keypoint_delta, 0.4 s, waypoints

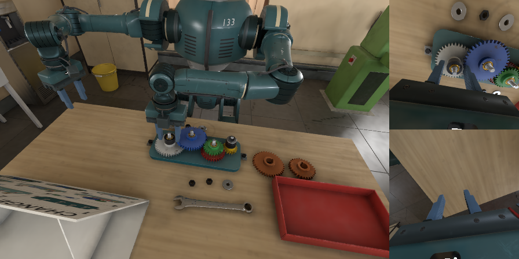R -387 382 525, 0 100 1, -40 1 -92, 46. L -70 444 424, 1 100 0, 99 -1 -15, 46. Base. Camera 502, 2 69 72, 100 -3 0

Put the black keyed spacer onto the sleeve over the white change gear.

R500500500 L500473501505500499496500501 B499500500
